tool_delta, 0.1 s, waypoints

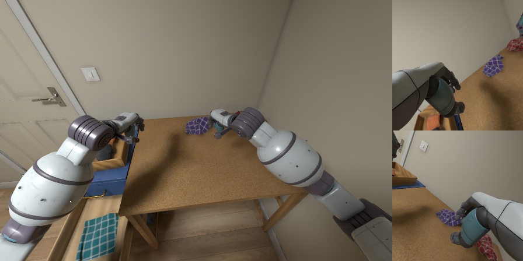R 89 475 547, -11 94 31, -32 -33 89, 36, tips 21 30 153, 30 86 154, 6 86 155. L -266 455 496, 2 94 34, -8 34 -94, 36, tips 21 -30 153, 30 -86 154, 6 -87 155. Base. Head -7 41. Camera 1506, 0 66 75, 100 0 0

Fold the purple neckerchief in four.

R504528522499500502501t500501500i500499500m500500500 L499500501499500499499t500500500i500500500m500501500 B500501500 E501501
